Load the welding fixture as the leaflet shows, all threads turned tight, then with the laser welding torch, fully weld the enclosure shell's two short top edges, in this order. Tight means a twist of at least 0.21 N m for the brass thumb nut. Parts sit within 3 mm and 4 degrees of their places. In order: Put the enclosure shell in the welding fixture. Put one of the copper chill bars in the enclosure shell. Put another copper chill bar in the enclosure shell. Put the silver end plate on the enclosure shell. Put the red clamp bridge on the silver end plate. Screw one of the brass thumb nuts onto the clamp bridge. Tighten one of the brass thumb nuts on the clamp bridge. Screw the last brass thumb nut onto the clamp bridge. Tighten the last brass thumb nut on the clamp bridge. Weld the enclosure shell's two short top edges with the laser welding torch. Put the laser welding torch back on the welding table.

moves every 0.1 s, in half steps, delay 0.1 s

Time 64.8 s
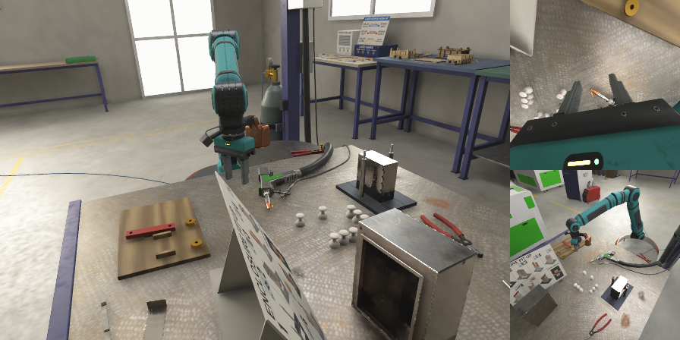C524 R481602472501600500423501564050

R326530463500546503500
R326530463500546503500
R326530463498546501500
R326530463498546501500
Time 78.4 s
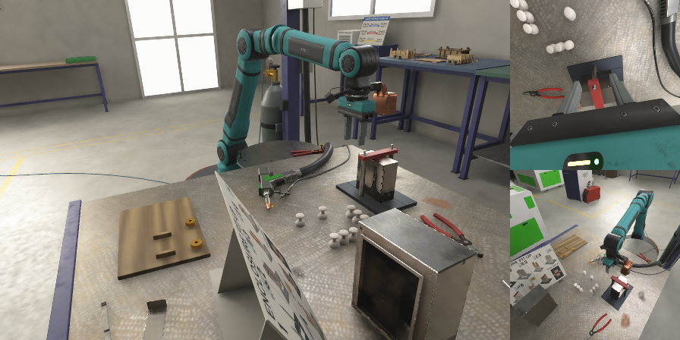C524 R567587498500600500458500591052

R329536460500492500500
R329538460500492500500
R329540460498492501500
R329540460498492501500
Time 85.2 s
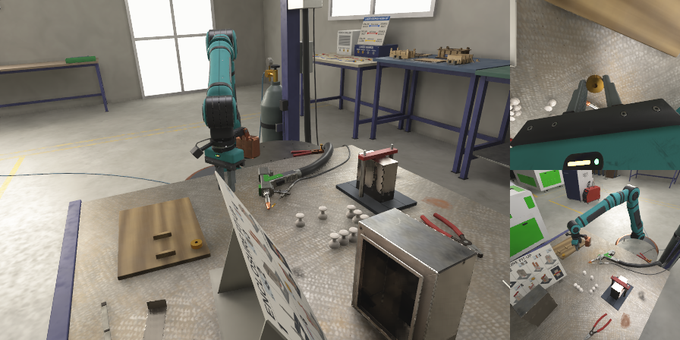C524 R479609476499600500419499559029

R661450540500454497500
R661450540502454499500
R661450540502454499500
R662450542500456500500
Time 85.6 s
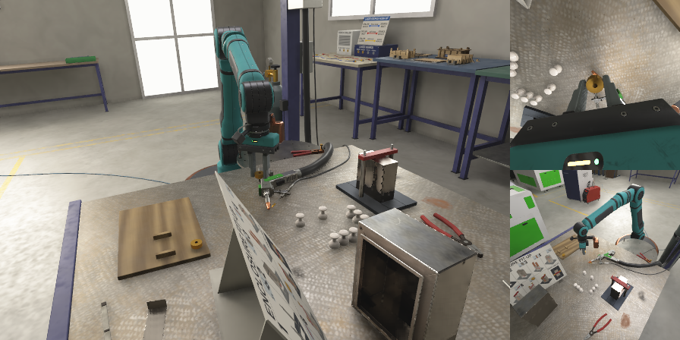C524 R504602482500600500408500538029

R662452542500456500500
R661450540499456498500
R661452540500454497500
R659452539500454497500
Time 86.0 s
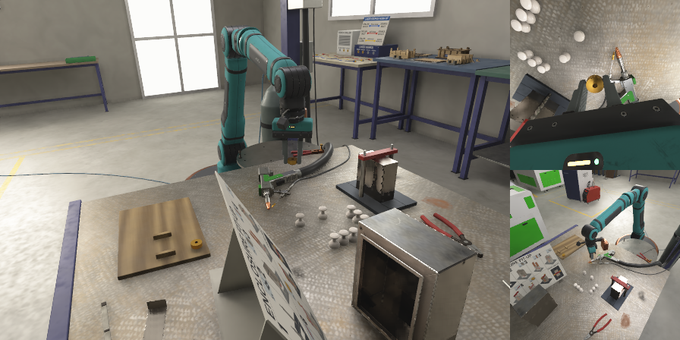C524 R529595488499600500401499516029

R661452540502454499500
R661452540500456500500
R661450540500456500500
R659450541499456498500
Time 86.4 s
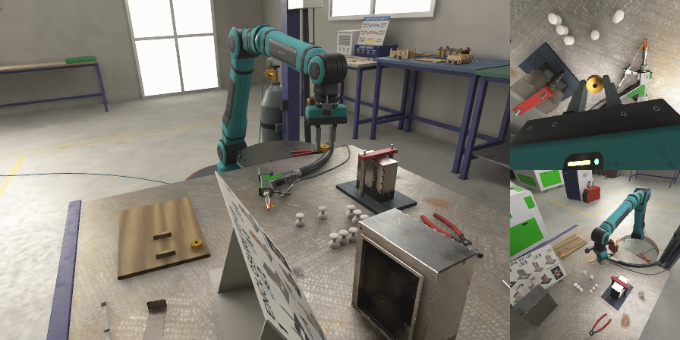C524 R553588493499600500400499491029

R655458540500456497500
R636488535500462497500
R609520528502470499500
R571548518500480500500
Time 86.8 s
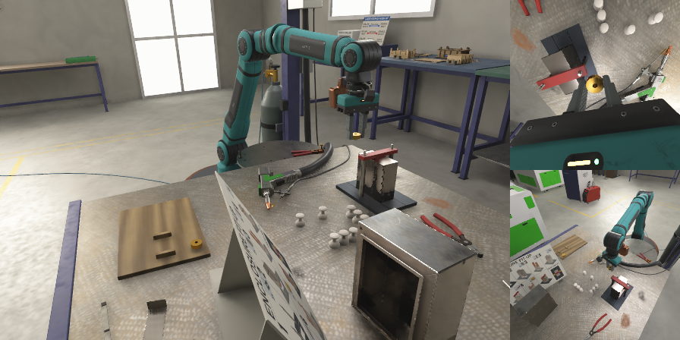C524 R579583499500600500405500468029

R536556510
R513540507
hold
R498506501
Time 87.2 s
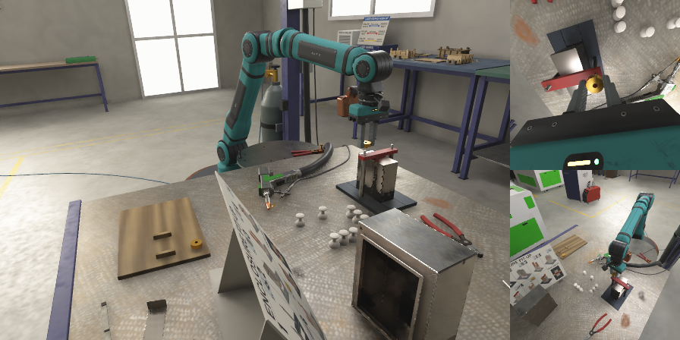C524 R584591501500600500407499463029

hold
hold
hold
hold
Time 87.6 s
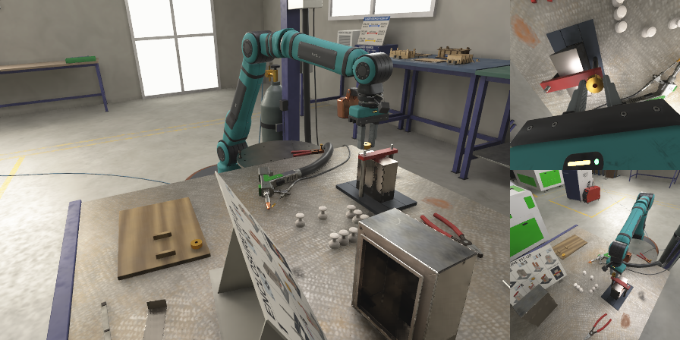C524 R584591501500600500407500463029

R496496501
R493496501
hold
hold
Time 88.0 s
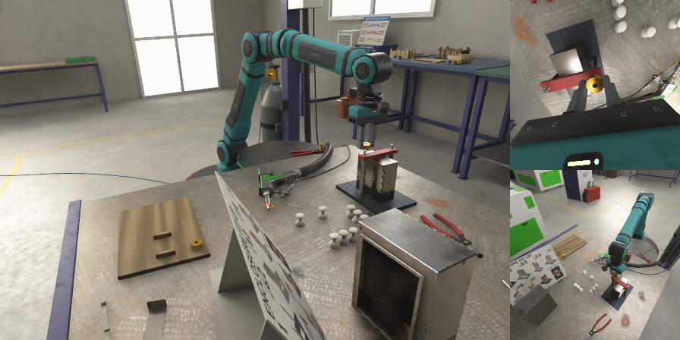C524 R583591500500600500407500463029

hold
hold
R498498501
R500502503
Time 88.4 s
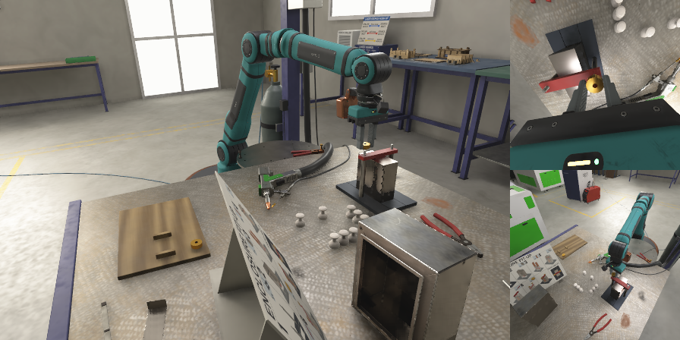C524 R583591500500600500407500463029

R500508503500500497500
R500512503
R498512501
R498512501
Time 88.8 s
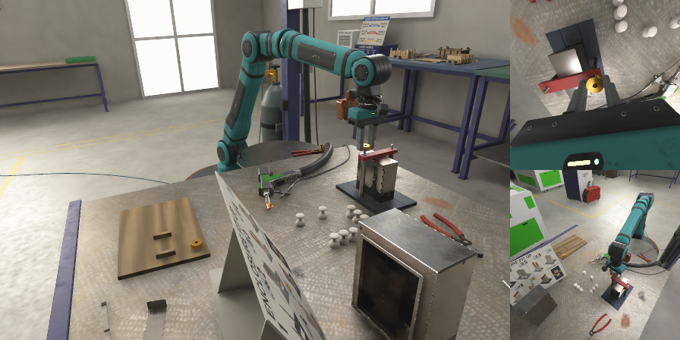C524 R583593501500600500407500463029

R498512501
R497512503
R497510503
hold
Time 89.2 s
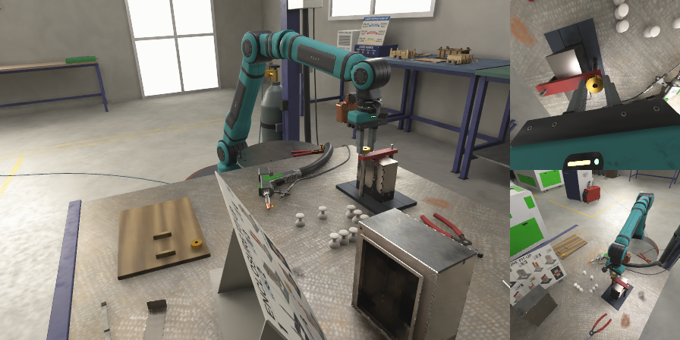C524 R583595501501600500407501463029

R498496501
hold
hold
hold
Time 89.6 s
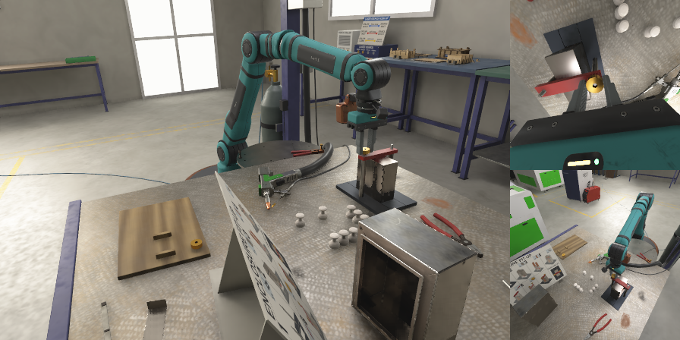C524 R583595501501600500407500463029

hold
hold
R498496501500502500500
R498498501500526500500
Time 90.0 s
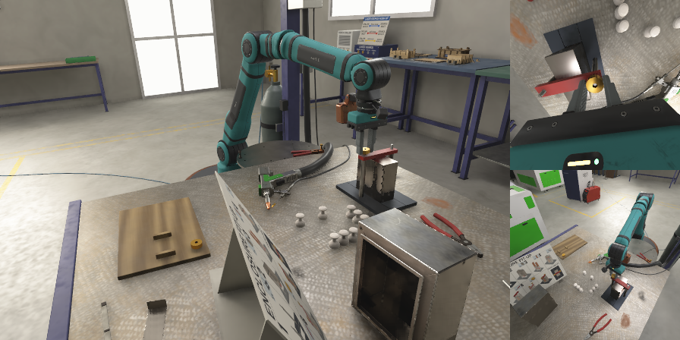C524 R583595501501600500407500463029

R498498501500558500500
R498500501500584500500
R498500501502598499500
R498500501502602499500
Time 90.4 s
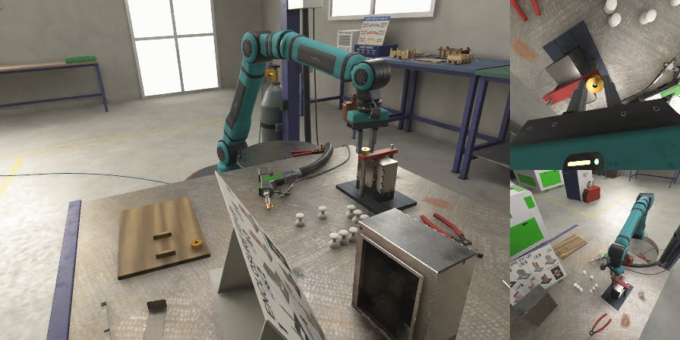C524 R583595501500600500400500498029

R498500501502604499500
R498498501502604499500
R498498501502604499500
R498500501502604499500
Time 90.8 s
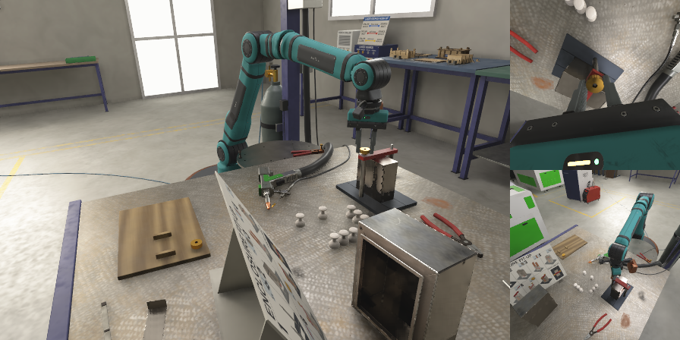C524 R583596501500600500411500545029

R498500501500604500500
R498498501500604500500
R498498501500604500500
R498498501500604500500
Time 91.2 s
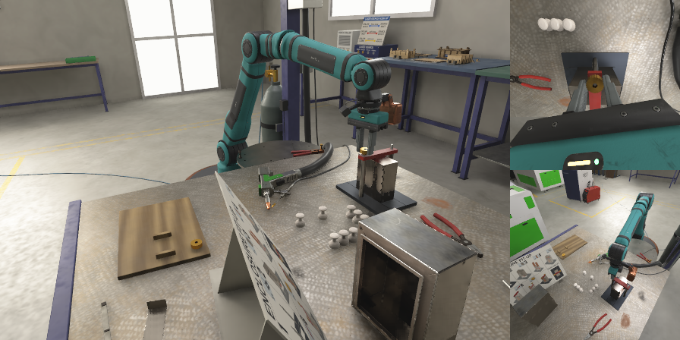C524 R583596501500600500448500585029

R498500501500604500500
R498498501502604499500
R498498501502604499500
R498498501502604499500
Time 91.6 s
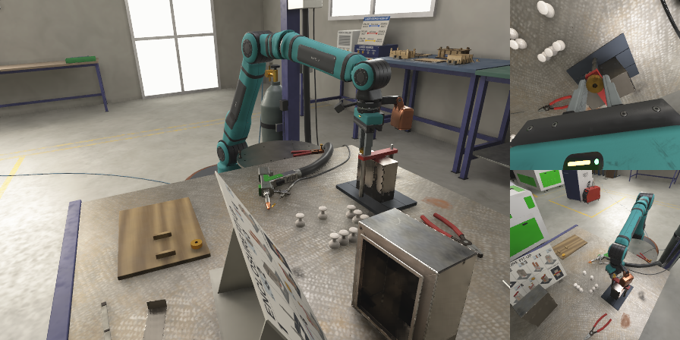C524 R583596501500600500500500600029

R498498501500604500500
R498498501500604500500
R498500501502604499500
R498498501502604499500
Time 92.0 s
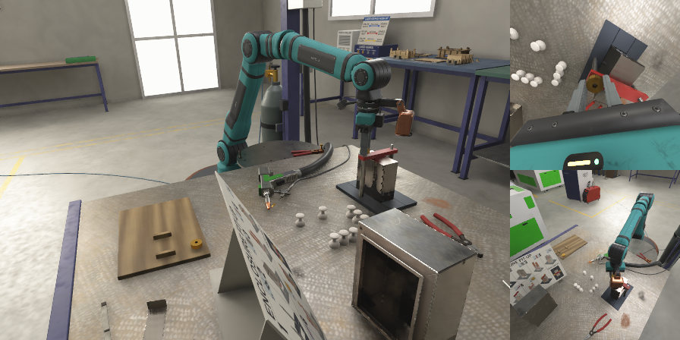C524 R583596500500600500559500581029

R498498501502604499500
R498498501500606500500
R498498501500606500500
R498500501500604500500
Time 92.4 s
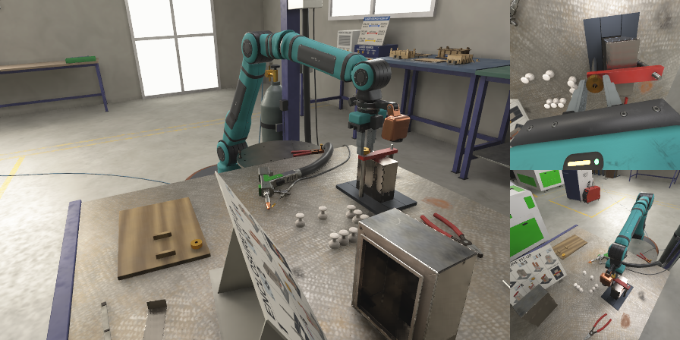C524 R583596500500600500590500544029

R498498501502604499500
R498498501502604499500
R498498501500604500500
R498498501500604500500
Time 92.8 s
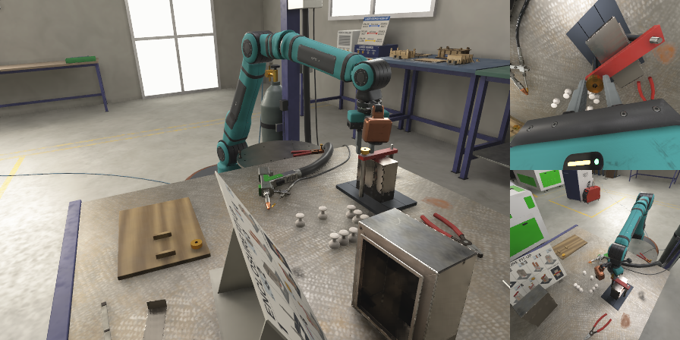C524 R583596500500600500599500489029

R498498501500604500500
R498500501500604500500
R498498501500604500500
R498498501500604500500
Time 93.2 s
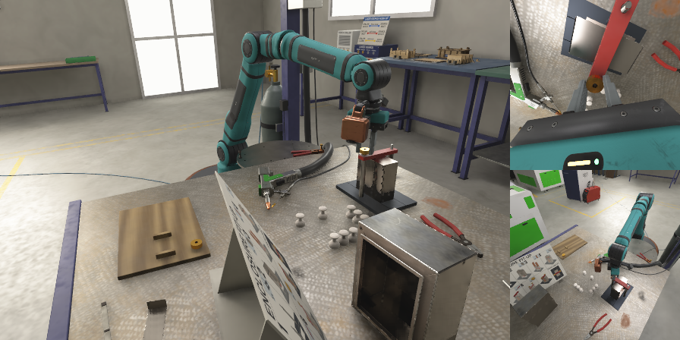C524 R583596500500600500579500439029

R498498501500604500500
R498498501500604500500
R498498501500604500500
R498498501502604499500
